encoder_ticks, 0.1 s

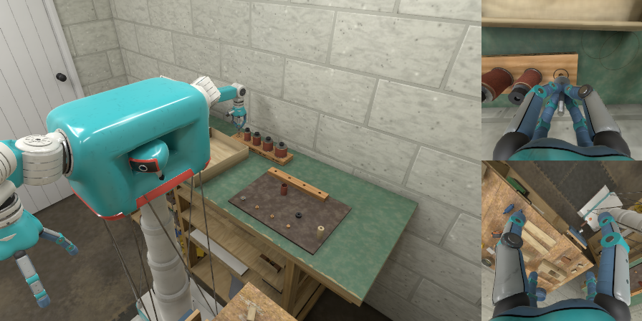R joints 85 105 -59 127 115 -101 -43, 298 -379 454, 1 -9 -100, 2 100 -9, 126, tips 0 -73 123, 72 0 123, 0 72 123, -72 0 123. L joints -55 31 68 70 62 -85 -41, -225 739 95, 0 0 -100, -74 -67 -1, 3, tips 0 8 123, 9 0 124, 0 -8 124, -8 0 123. Torso joints 625. Base. Camera 775 -360 901, -55 61 -58, 75 66 -1
3012,3238,1376,3497,3361,901,1555,126,0,-73,123,72,0,123,0,72,123,-72,0,123,1424,2406,2820,2844,2757,1081,1577,3,0,8,123,9,0,124,0,-8,124,-8,0,123,625,0,0,2048

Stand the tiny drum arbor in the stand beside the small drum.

3012,3238,1376,3497,3361,902,1554,126,0,-73,123,72,0,123,0,72,123,-72,0,123,1427,2405,2817,2842,2754,1085,1577,0,0,2,119,-2,0,118,0,3,118,2,0,118,625,0,0,2048
